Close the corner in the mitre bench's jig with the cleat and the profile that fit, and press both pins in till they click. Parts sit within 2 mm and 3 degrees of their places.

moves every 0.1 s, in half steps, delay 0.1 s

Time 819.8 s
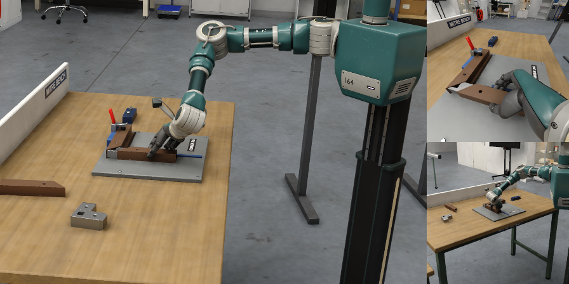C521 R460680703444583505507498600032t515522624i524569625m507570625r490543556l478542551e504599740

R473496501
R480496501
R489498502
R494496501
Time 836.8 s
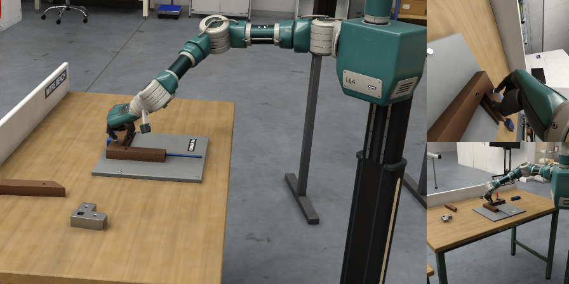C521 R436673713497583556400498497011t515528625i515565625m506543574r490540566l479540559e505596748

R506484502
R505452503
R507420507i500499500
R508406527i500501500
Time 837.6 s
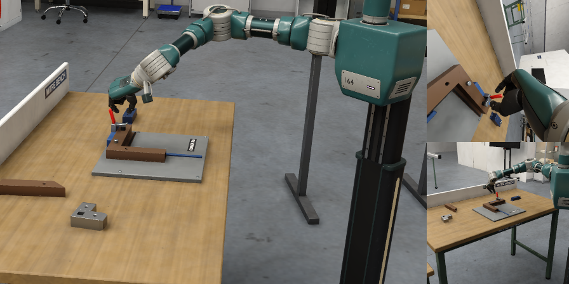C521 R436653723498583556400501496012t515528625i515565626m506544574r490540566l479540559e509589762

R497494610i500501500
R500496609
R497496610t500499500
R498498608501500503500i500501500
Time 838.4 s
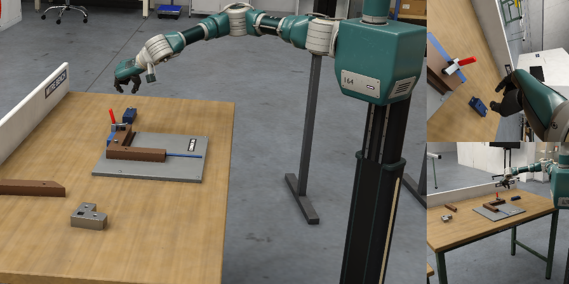C521 R434652769497583556400499496014t515527624i516567626m506544574r490540566l479540559e526591789

R498500608501500503500
R499506604e532508524
R499516597501500503500t500499500e523508516
R498534574e508506506
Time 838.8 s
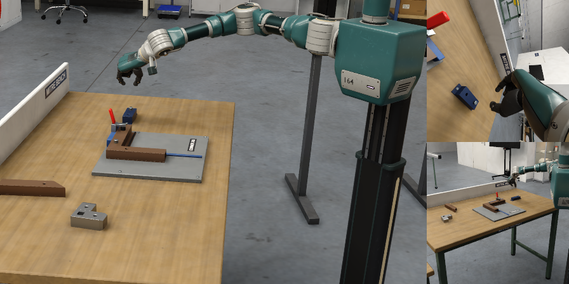C521 R433653791496583556400498496015t515526624i516568626m506544574r490540566l479540559e534592796

R498552549
R500566522
R499566504
R501554496501498503500
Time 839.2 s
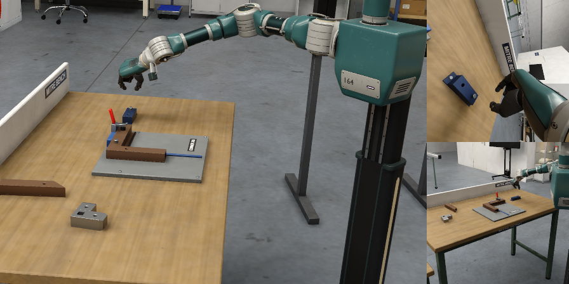C521 R432665803496583556400498496016t515525624i516568626m506544574r490540566l479540559e532592795

R502540497
R505522496
R504508498
hold
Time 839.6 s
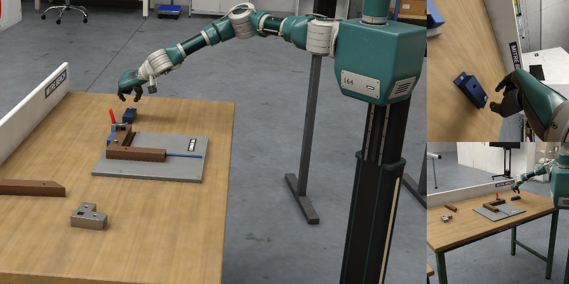C521 R432672802495583556400497496016t515525624i516568626m506544574r490540566l479540559e530593794

hold
hold
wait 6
R507512505
R509524508498502499500t500501500i499499500
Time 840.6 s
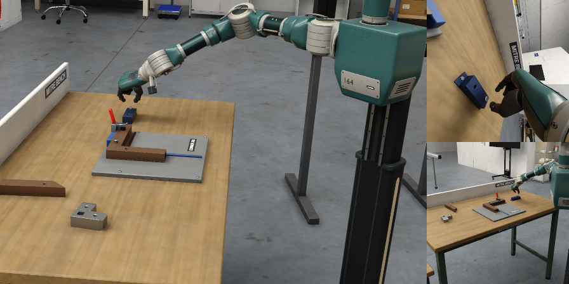C521 R432672802494583556400496495016t515525624i516568626m506544574r490540566l479540559e530593793

R510530510
R508528506t500503500i499497500
R507524505t501504499i501495499
R504516501t501510498i501490497m500500498r500500498l500500498
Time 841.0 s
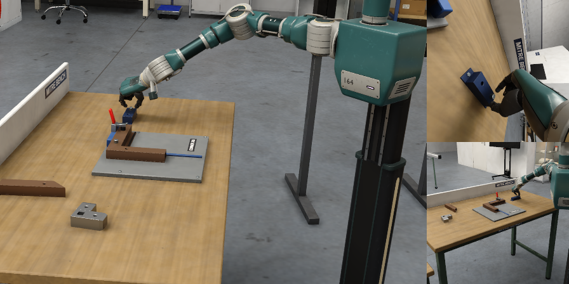C521 R433679804496583555400497496012t515528624i515565626m506543574r490540566l479540559e528593791

R506508499t500501500i500497500m501500500r501500500l500499500
Rt500504499i500494499m500500499r500500499l500500499
Rt501504499i501493499m500500498r500500498l501500498
Ri501493498m500500497r500500497
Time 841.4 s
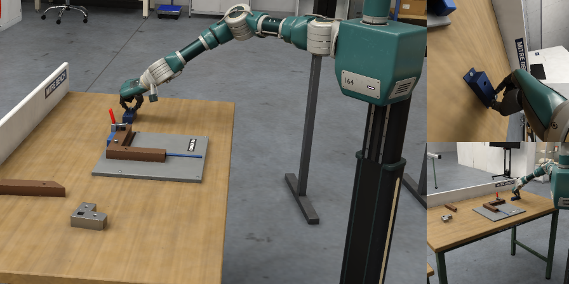C521 R433680804495583555400496496008t515531624i515563625m506544571r490540563l479539557e528593791

Rm500500497r500500497l500500498
Rr500501498
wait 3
R504500501
R504498501
R504496501
R504492501t500505499i500497499m500500499l501501499
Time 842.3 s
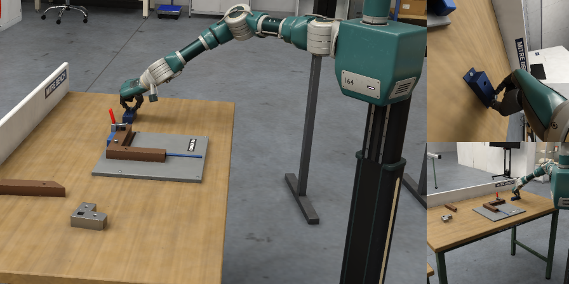C521 R433680804495583555400497496005t515531624i516559624m506543570r490541561l478539556e528593791

R504486501t500507498i501494498m500501498r500500499l501501498
R504472501i501495499m500500497r500500497
R506454499t500505499m500500497l500500498
R504432498m500500497r500501497l500500498
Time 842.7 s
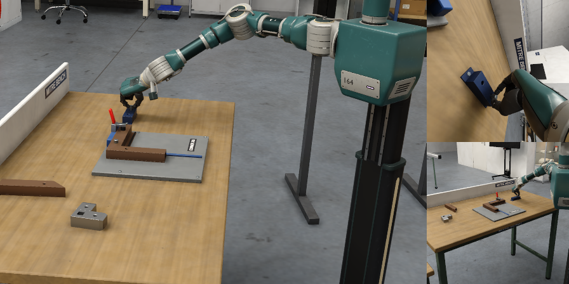C521 R433677804496583555400497496003t516533623i516558624m506544568r490541560l479540555e529593792

R503414495i500494498m500500497l500501498
R505406479t501506499i501494498r500501498l500501498
R506408456t501507499i501493498m500501498
R508432425501500498500t501509498i502491497r499501498l500501499
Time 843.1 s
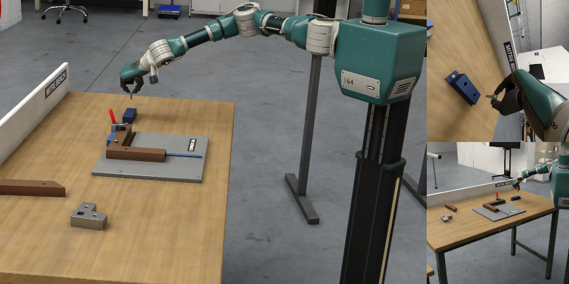C521 R433662802495583555400497496003t515533623i516558624m507544564r490542557l478541552e535592797

R511462403t501511497i502489496
R512486387t501513496i502487495
R512496384t501511496i501489496
R513498385t501512496i501487495
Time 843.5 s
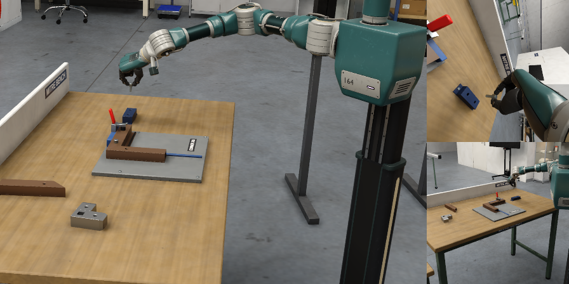C521 R434652784496583555400497496002t516534624i517557624m506545563r490543556l478542551e533591796

R514500388499500497500t501514495i502485494
R514498388t502516494i503484493e452496453
R512498387
R513498385t501510497i502489496
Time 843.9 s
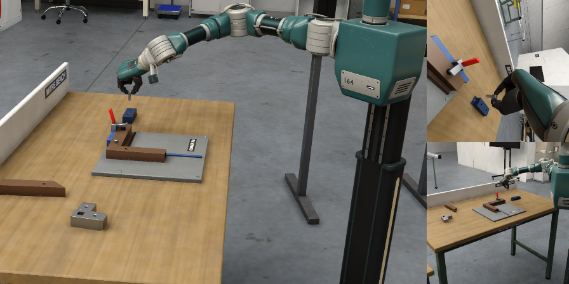C521 R436652761497583556400498496002t516534623i516557624m507545563r490543556l478542551e524591787

R515500386t500508498i501492497
R514498388t501505499i501495499m500500499
R514498388501500498500
R514498388t501506498i501494498
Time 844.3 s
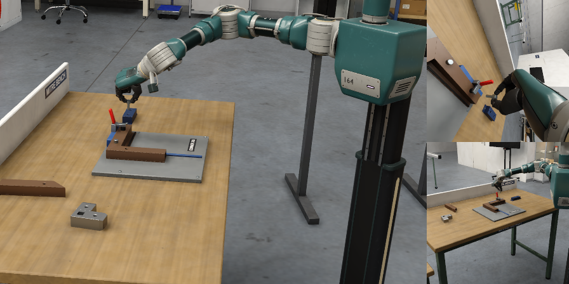C521 R439652734496583556400498496003t516533624i516558625m507545563r490543556l478542551e513591771

R514500388499500497500t500507498i501492497
R515504394
R514510403
R512526423e477484424
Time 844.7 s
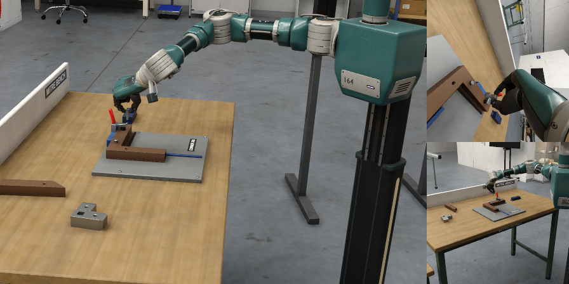C521 R440653714498583556400500496003t516533624i516557625m507545562r490543556l478542551e508592758

R509540445
R505546472t501509498i501492498
R506550492t501508498i501493498
R503544502
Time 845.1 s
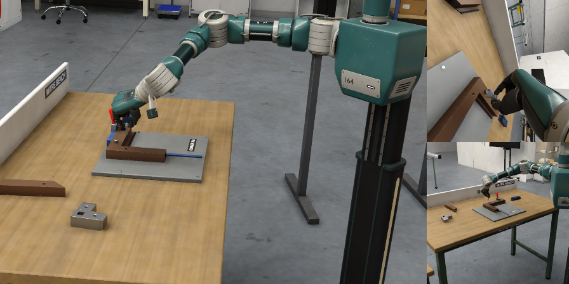C521 R442660702498583556400500496003t516533624i516557625m507545562r490543556l478542551e504591746

R503536502i501492497
R503520499
R504508498
hold
